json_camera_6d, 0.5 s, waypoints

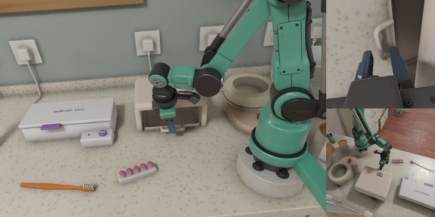R 22 39 644, 16 60 78, -7 -78 62, 24. Camera 461, -5 -81 -58
{"arm": {"position": [0.022, 0.039, 0.644], "rotation": [-0.985, 0.154, 0.078, -0.073, -0.782, 0.619], "gripper": 0.024}}

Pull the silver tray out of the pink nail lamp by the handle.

{"arm": {"position": [0.027, 0.057, 0.665], "rotation": [-0.986, 0.150, 0.075, -0.072, -0.782, 0.619], "gripper": 0.000}}
